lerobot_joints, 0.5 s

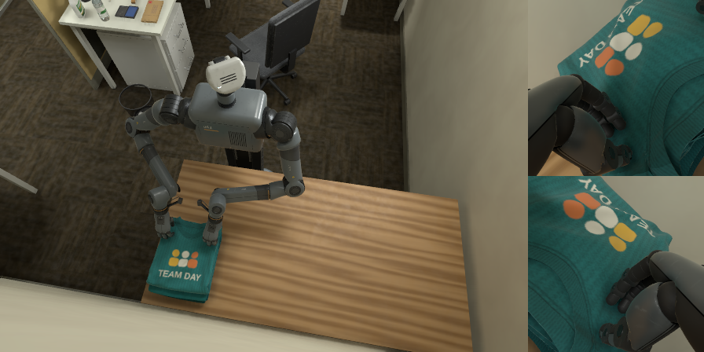R joints -7 54 -33 121 16 -55 47, 453 -242 86, -6 3 -100, 99 10 -6, 23, tips 17 27 123, 25 67 125, 6 67 125, -14 67 121. L joints 24 23 -69 104 -1 -76 73, 451 -47 83, -5 -3 -100, -99 13 5, 19, tips 17 -30 123, 25 -65 124, 6 -66 124, -14 -60 121. Torso joints 730. Base. Camera 763 263 1557, -41 -7 -91, -16 99 0
{"right_j1.pos": -6.6, "right_j2.pos": 53.9, "right_j3.pos": -33.4, "right_j4.pos": 121.2, "right_j5.pos": 15.6, "right_j6.pos": -54.5, "right_j7.pos": 46.8, "right_grip.pos": 24, "right_thumb_x.pos": 16.5, "right_thumb_y.pos": 27.1, "right_thumb_z.pos": 123.4, "right_index_x.pos": 25.3, "right_index_y.pos": 66.6, "right_index_z.pos": 125.3, "right_middle_x.pos": 5.6, "right_middle_y.pos": 66.9, "right_middle_z.pos": 125.1, "right_ring_x.pos": -14.3, "right_ring_y.pos": 66.7, "right_ring_z.pos": 121.1, "left_j1.pos": 24.3, "left_j2.pos": 23.2, "left_j3.pos": -69.0, "left_j4.pos": 104.3, "left_j5.pos": -1.3, "left_j6.pos": -75.8, "left_j7.pos": 72.7, "left_grip.pos": 20, "left_thumb_x.pos": 17.0, "left_thumb_y.pos": -29.8, "left_thumb_z.pos": 123.3, "left_index_x.pos": 25.2, "left_index_y.pos": -65.2, "left_index_z.pos": 124.4, "left_middle_x.pos": 5.6, "left_middle_y.pos": -66.0, "left_middle_z.pos": 123.8, "left_ring_x.pos": -13.8, "left_ring_y.pos": -60.5, "left_ring_z.pos": 121.3, "t1.pos": 729.7, "forward.pos": 0.0, "left.pos": 0.0, "turn_left.pos": 0.0}

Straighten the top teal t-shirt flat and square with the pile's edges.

{"right_j1.pos": -6.9, "right_j2.pos": 54.1, "right_j3.pos": -33.3, "right_j4.pos": 121.5, "right_j5.pos": 15.6, "right_j6.pos": -54.5, "right_j7.pos": 46.8, "right_grip.pos": 23, "right_thumb_x.pos": 16.3, "right_thumb_y.pos": 26.6, "right_thumb_z.pos": 123.1, "right_index_x.pos": 25.3, "right_index_y.pos": 66.7, "right_index_z.pos": 124.5, "right_middle_x.pos": 5.6, "right_middle_y.pos": 66.6, "right_middle_z.pos": 124.0, "right_ring_x.pos": -14.8, "right_ring_y.pos": 67.1, "right_ring_z.pos": 121.1, "left_j1.pos": 24.1, "left_j2.pos": 23.3, "left_j3.pos": -69.1, "left_j4.pos": 104.6, "left_j5.pos": -1.4, "left_j6.pos": -75.9, "left_j7.pos": 72.8, "left_grip.pos": 21, "left_thumb_x.pos": 17.0, "left_thumb_y.pos": -28.8, "left_thumb_z.pos": 123.3, "left_index_x.pos": 25.0, "left_index_y.pos": -64.8, "left_index_z.pos": 124.3, "left_middle_x.pos": 5.6, "left_middle_y.pos": -66.0, "left_middle_z.pos": 124.8, "left_ring_x.pos": -13.8, "left_ring_y.pos": -60.2, "left_ring_z.pos": 121.3, "t1.pos": 729.6, "forward.pos": -0.2, "left.pos": 0.0, "turn_left.pos": 0.0}
